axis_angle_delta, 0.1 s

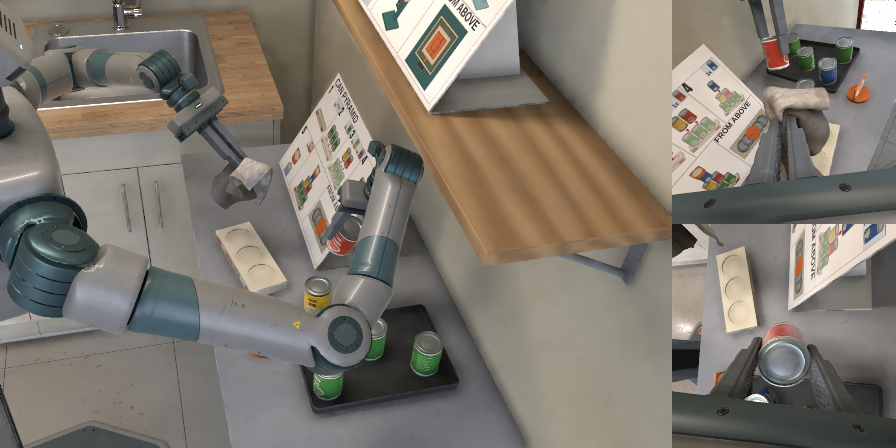R 645 -113 196, -11 41 -90, 90 -34 -27, 57. L 521 120 256, 41 -68 -61, -90 -42 -14, 8. Base. Camera 7 -1086 1225, 40 64 -65, 87 -49 6

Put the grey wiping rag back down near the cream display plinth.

right position: 4.1 -7.1 -2.6; rotation: -0.74 0.03 -0.67 17.8; gripper: 4.7
left position: 0.0 0.0 0.0; gripper: 0.6
base: 0.0 0.0 0.0
